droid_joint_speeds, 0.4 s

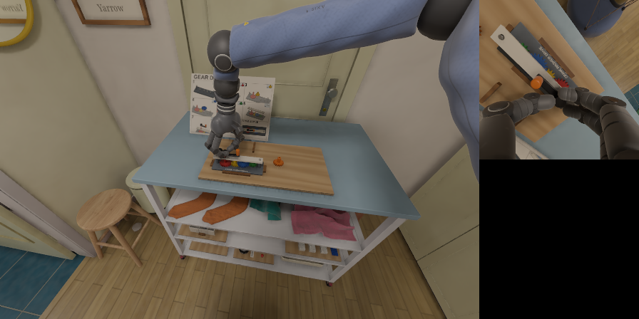R joints 115 7 -105 103 -69 21 51, 664 173 84, 0 7 -100, -72 69 4, 7, tips 0 -18 159, 15 7 160, -15 17 161. Torso joints 563. Base. Camera 139 14 527, 74 15 -66, 19 -98 0

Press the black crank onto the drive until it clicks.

[0.00, 0.00, 0.00, 0.00, 0.00, 0.01, 0.00, 0.92, 0.000, -0.014, 0.004, 0.000, 0.009, 0.002, 0.000, 0.021, 0.007, 0.000, 0.000, 0.000, 0.000]
